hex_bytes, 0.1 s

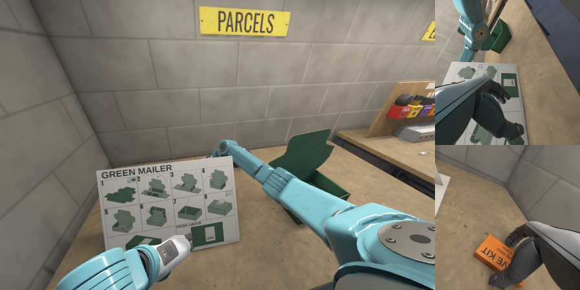R -64 533 561, -9 99 -13, -83 0 55, 73, tips 15 2 124, 21 90 125, 4 91 125. L -117 438 158, -30 94 19, -69 -8 -72, 58, tips 15 -10 125, 21 -83 125, 4 -84 125. Base. Head -35 31. Camera 557, 0 52 85, 100 0 0

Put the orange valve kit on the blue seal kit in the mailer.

7FB7FE8138008008005218008008008007F3800800800800800800800800800800647800800800800800800800800800800800800800800
